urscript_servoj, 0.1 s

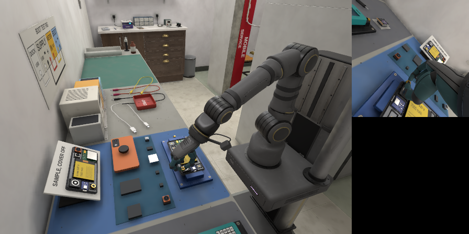R joints 8 -7 19 122 -10 28 19, 461 76 39, 1 0 -100, 100 0 1, 3, tips 15 27 91, 15 48 92, 6 37 55. Torso joints 404. Base. Camera 616 469 503, -27 -80 -54, -95 32 1
servoj([0.1370, -0.1141, 0.3292, 2.1219, -0.1781, 0.4947, 0.3320])
rq_move(245)
set_thumb([0.015, 0.027, 0.091])
set_index([0.015, 0.048, 0.092])
set_middle([0.006, 0.037, 0.055])
set_torso([0.404])
set_base([0.000, 0.000, 0.0000])

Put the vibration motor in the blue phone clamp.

servoj([0.0989, -0.3078, 0.2774, 2.2841, -0.0637, 0.5210, 0.2392])
rq_move(255)
set_thumb([0.015, 0.030, 0.089])
set_index([0.016, 0.044, 0.090])
set_base([0.000, 0.000, -0.0003])
